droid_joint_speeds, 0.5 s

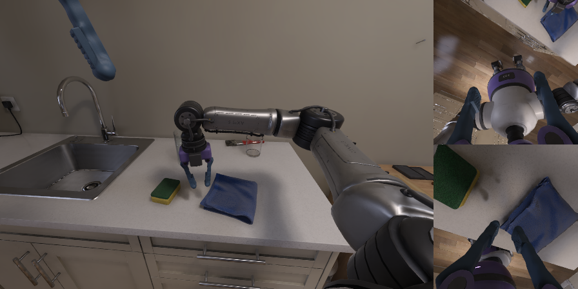R joints 99 53 -91 104 -84 99 84, 470 -295 86, -5 -7 -100, -55 -83 9, 25. L joints 157 2 -106 72 -23 102 -112, 307 -32 416, 0 0 -100, 0 -100 0, 100. Torso joints 209. Camera 110 -59 420, 69 -58 -44, -64 -77 0

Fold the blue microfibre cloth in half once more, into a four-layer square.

[0.03, 0.12, -0.05, 0.25, -0.05, -0.02, -0.56, 0.78, 0.00, 0.00, 0.00, 0.00, 0.00, 0.00, 0.00, 0.00, 0.001]
